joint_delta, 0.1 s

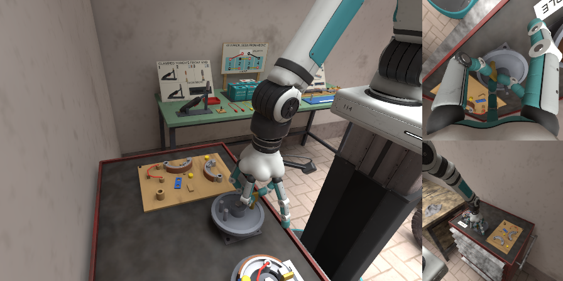R joints -3 33 117 0 30 9, 529 22 77, 1 0 -100, 99 -11 1, 16, tips 0 -16 132, 90 -29 145, 10 13 133, -10 13 133, -89 -29 145. Torso joints 881. Base. Camera 811 324 476, -39 -76 -52, -90 43 5

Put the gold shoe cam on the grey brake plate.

R500508497500495500485t500508495i500500500m493493494r506493494l500500500 B500500500
